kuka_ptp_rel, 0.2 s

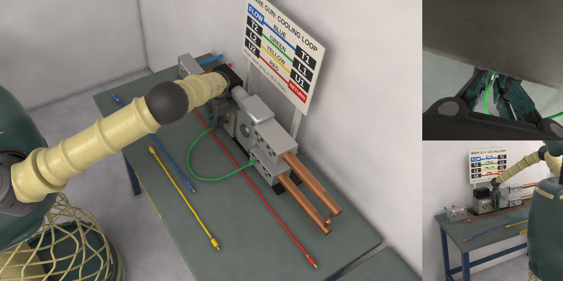R joints 120 16 35 87 -49 -54 42, 832 -107 72, -2 0 -100, -1 -100 0, 14. Torso joints 646. Camera 228 -1034 1321, 34 54 -78, 85 -52 1

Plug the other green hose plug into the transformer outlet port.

PTP_REL {A1 0.05, A2 -0.04, A3 0.04, A4 -0.32, A5 0.15, A6 -0.21, A7 -0.23}
GRIP(0.0)
